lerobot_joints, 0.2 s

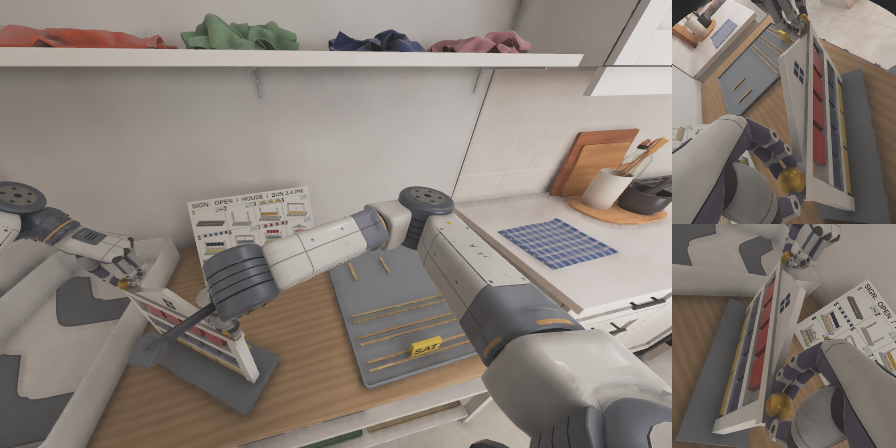R joints 89 18 -85 122 56 -85 76, 423 69 241, 0 0 -100, 87 49 0, 22, tips 13 28 124, 24 64 125, 6 66 125, -10 43 56, -22 42 51. L joints 79 33 -52 45 99 -107 -90, 632 290 243, 0 -1 -100, 27 96 -1, 21, tips 15 -28 124, 24 -65 125, 6 -63 125, -10 -42 56, -22 -42 50. Torso joints 766. Base. Head -22 35. Camera 132 -33 645, 76 -30 -57, -37 -93 0
{"right_j1.pos": 89.2, "right_j2.pos": 17.6, "right_j3.pos": -85.4, "right_j4.pos": 122.2, "right_j5.pos": 55.9, "right_j6.pos": -84.6, "right_j7.pos": 75.6, "right_grip.pos": 23, "right_thumb_x.pos": 13.4, "right_thumb_y.pos": 27.8, "right_thumb_z.pos": 124.0, "right_index_x.pos": 24.1, "right_index_y.pos": 63.6, "right_index_z.pos": 125.0, "right_middle_x.pos": 6.2, "right_middle_y.pos": 65.7, "right_middle_z.pos": 125.0, "right_ring_x.pos": -10.0, "right_ring_y.pos": 43.2, "right_ring_z.pos": 55.5, "right_little_x.pos": -22.0, "right_little_y.pos": 42.0, "right_little_z.pos": 50.6, "left_j1.pos": 78.6, "left_j2.pos": 32.9, "left_j3.pos": -52.5, "left_j4.pos": 44.6, "left_j5.pos": 98.9, "left_j6.pos": -107.5, "left_j7.pos": -90.4, "left_grip.pos": 22, "left_thumb_x.pos": 15.2, "left_thumb_y.pos": -27.6, "left_thumb_z.pos": 123.8, "left_index_x.pos": 24.1, "left_index_y.pos": -65.4, "left_index_z.pos": 125.3, "left_middle_x.pos": 5.5, "left_middle_y.pos": -62.6, "left_middle_z.pos": 124.8, "left_ring_x.pos": -9.9, "left_ring_y.pos": -41.6, "left_ring_z.pos": 56.0, "left_little_x.pos": -21.7, "left_little_y.pos": -41.6, "left_little_z.pos": 50.5, "t1.pos": 766.2, "forward.pos": 0.0, "left.pos": 0.0, "turn_left.pos": 0.0, "pan.pos": -21.6, "tilt.pos": 35.1}

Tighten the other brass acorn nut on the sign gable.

{"right_j1.pos": 89.0, "right_j2.pos": 18.3, "right_j3.pos": -85.3, "right_j4.pos": 122.2, "right_j5.pos": 56.3, "right_j6.pos": -82.9, "right_j7.pos": 72.9, "right_grip.pos": 34, "right_thumb_x.pos": 14.4, "right_thumb_y.pos": 21.8, "right_thumb_z.pos": 124.0, "right_index_x.pos": 24.1, "right_index_y.pos": 71.6, "right_index_z.pos": 125.0, "right_middle_x.pos": 6.2, "right_middle_y.pos": 72.7, "right_middle_z.pos": 125.0, "right_ring_x.pos": -10.0, "right_ring_y.pos": 43.2, "right_ring_z.pos": 58.5, "right_little_x.pos": -22.0, "right_little_y.pos": 42.0, "right_little_z.pos": 52.6, "left_j1.pos": 77.9, "left_j2.pos": 33.6, "left_j3.pos": -51.9, "left_j4.pos": 46.1, "left_j5.pos": 99.0, "left_j6.pos": -106.1, "left_j7.pos": -87.8, "left_grip.pos": 34, "left_thumb_x.pos": 15.2, "left_thumb_y.pos": -21.6, "left_thumb_z.pos": 123.8, "left_index_x.pos": 24.1, "left_index_y.pos": -72.4, "left_index_z.pos": 125.2, "left_middle_x.pos": 5.5, "left_middle_y.pos": -71.6, "left_middle_z.pos": 124.8, "left_ring_x.pos": -9.9, "left_ring_y.pos": -40.6, "left_ring_z.pos": 58.0, "left_little_x.pos": -20.7, "left_little_y.pos": -39.6, "left_little_z.pos": 52.5, "t1.pos": 766.2, "forward.pos": 0.0, "left.pos": 0.1, "turn_left.pos": 0.0, "pan.pos": -21.6, "tilt.pos": 35.1}
